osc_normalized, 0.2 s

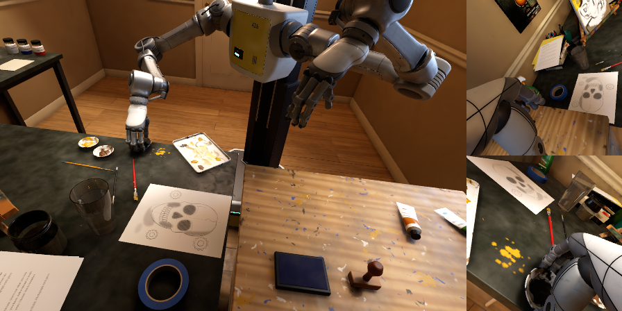R 632 2 19, 0 0 -100, 67 74 0, 60, tips 12 9 134, 25 83 136, 6 86 135, -11 83 131. L 433 544 367, 0 0 -100, -100 0 0, 104, tips 9 10 133, 25 -112 135, 6 -113 135, -11 -113 131. Camera 880 789 609, -53 -57 -63, -77 63 8

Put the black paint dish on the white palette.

[0.004, 0.000, 0.026, 0.000, 0.000, 0.000, 0.14, 0.000, 0.016, 0.000, 0.000, 0.000, 0.000, 0.000, 0.000, 0.000, 0.000, 0.000, 0.000, 0.019, -0.011, -0.014, -0.013, -0.004, 0.014, -1.00, 0.000, 0.000, 0.000, 0.000, 0.000, 0.000, 0.000, 0.000, 0.000, 0.000, 0.000, 0.000]
